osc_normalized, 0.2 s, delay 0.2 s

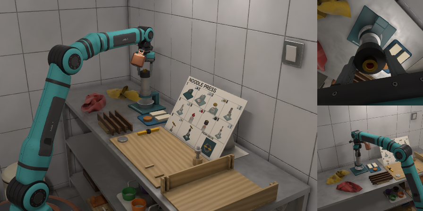R 744 457 219, 0 0 -100, 88 -48 0, 59. Camera 171 -1348 767, 32 87 -37, 94 -34 0

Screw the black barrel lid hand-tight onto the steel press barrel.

[-0.003, 0.003, 0.003, 0.000, 0.000, 0.000, -0.52]
